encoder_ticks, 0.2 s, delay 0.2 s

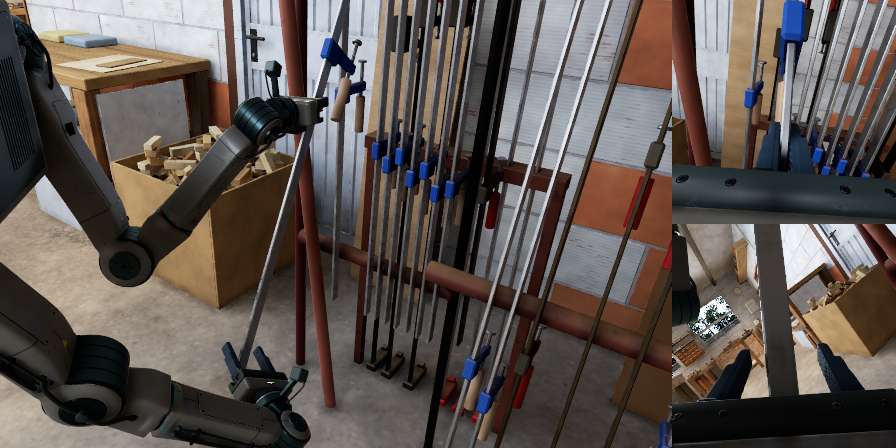R joints 22 -11 30 80 -102 87, 445 93 695, -33 93 16, 76 36 -54, 70. L joints 22 -10 117 117 61 -144, 634 354 1141, 66 75 -2, 75 -66 9, 8. Torso joints 760. Camera 471 -714 1406, 17 87 -46, 98 -17 3
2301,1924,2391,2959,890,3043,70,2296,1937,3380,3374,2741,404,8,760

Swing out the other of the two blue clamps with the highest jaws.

2297,1924,2399,2959,890,3049,30,2294,1932,3383,3365,2731,405,0,760
